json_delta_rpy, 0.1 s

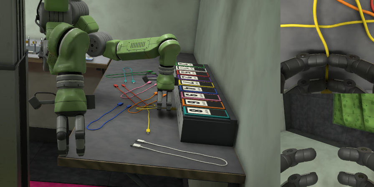R 160 -661 130, 7 -40 -91, 1 91 -40, 26, tips 18 -21 130, 18 21 130, -18 21 130, -18 -21 131. L 483 -61 19, 3 1 -100, 17 99 2, 0, tips 18 7 131, 18 -7 131, -18 -8 130, -18 7 130. Base. Camera 190 -1385 523, 14 94 -31, 99 -12 8

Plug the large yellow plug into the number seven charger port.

{"right": {"position": {"x": -0.6, "y": 0.1, "z": 0.2}}, "left": {"position": {"x": 2.8, "y": -0.9, "z": -0.3}, "thumb": {"thumb_x": 0.0, "thumb_y": -1.0, "thumb_z": -0.7}, "index": {"index_x": 0.0, "index_y": 1.0, "index_z": -1.0}, "ring": {"ring_x": 0.0, "ring_y": -1.0, "ring_z": -1.0}}}
